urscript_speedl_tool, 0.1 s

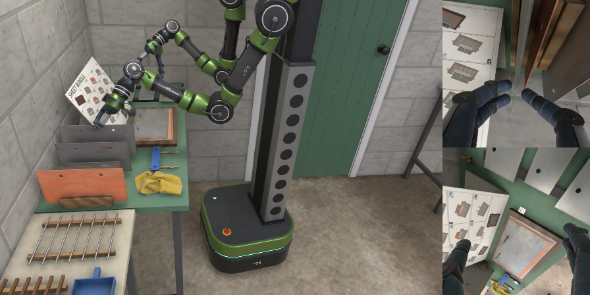R -332 594 1531, -24 92 -31, 75 38 54, 126, tips 0 -75 145, 12 74 146, -12 74 147. L -429 622 1046, -61 79 -5, 11 2 -99, 14, tips 0 16 144, 12 -15 146, -12 -15 146. Base. Camera 1583, 3 56 83, 100 -5 0

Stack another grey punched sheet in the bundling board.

speedl(in_tool([0.000, 0.000, 0.000, 0.00, 0.00, 0.00]), a=5) # right
rq_move(0) # right
set_thumb([0.000, 0.000, 0.000]) # right
set_index([0.000, 0.000, 0.000]) # right
set_middle([0.000, 0.000, 0.000]) # right
speedl(in_tool([-0.005, 0.003, 0.013, 0.00, 0.00, 0.00]), a=5) # left
rq_move(246) # left
set_thumb([0.000, -0.061, -0.030]) # left
set_index([0.000, 0.047, -0.018]) # left
set_middle([0.000, 0.046, -0.018]) # left
set_base([0.000, 0.000, 0.00])
